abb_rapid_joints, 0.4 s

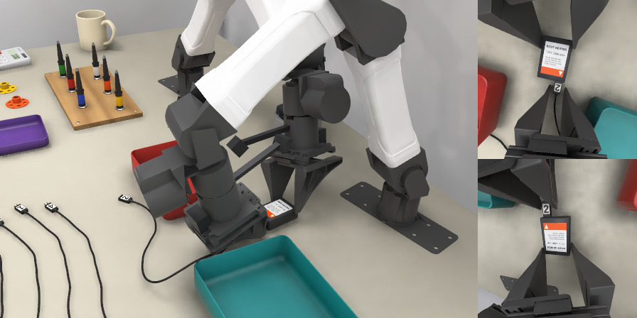R joints 79 36 84 42 94 -105, 207 181 21, 12 28 -95, 8 -96 -27, 47. L joints 18 24 106 66 82 12, 282 192 16, -31 -5 -95, 7 99 -7, 24. Camera 728 663 557, -55 -64 -54, -77 64 3
T_ROB_R: MoveAbsJ [79.1,35.8,84.4,42.2,93.8,-105.3], vmax, fine, tool0;
T_ROB_R: g_MoveTo 47.3;
T_ROB_L: MoveAbsJ [18.1,23.9,105.9,66.5,81.8,12.4], vmax, fine, tool0;
T_ROB_L: g_MoveTo 24.4;

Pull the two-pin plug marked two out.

T_ROB_R: MoveAbsJ [79.1,35.8,84.4,42.2,93.8,-105.4], vmax, fine, tool0;
T_ROB_R: g_MoveTo 44.2;
T_ROB_L: MoveAbsJ [18.1,23.9,106.0,66.4,81.8,12.5], vmax, fine, tool0;
T_ROB_L: g_MoveTo 10.2;
